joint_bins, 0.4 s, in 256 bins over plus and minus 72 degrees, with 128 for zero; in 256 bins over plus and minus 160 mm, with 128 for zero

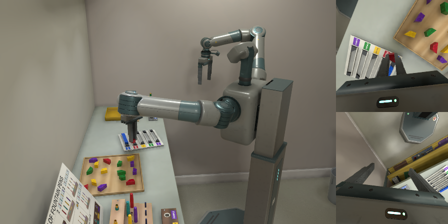R joints -18 132 29 116 -52 78 -141, 470 -359 304, 0 0 -100, 0 100 0, 128. L joints 107 47 -115 106 -82 76 -131, 590 285 82, 0 0 -100, 10 99 0, 19. Torso joints 647. Base. Camera -452 1459 886, 52 -77 -38, -83 -56 0

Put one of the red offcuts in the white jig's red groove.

128 128 128 128 128 128 128 255 122 116 134 116 129 129 89 0 128 128 128 128
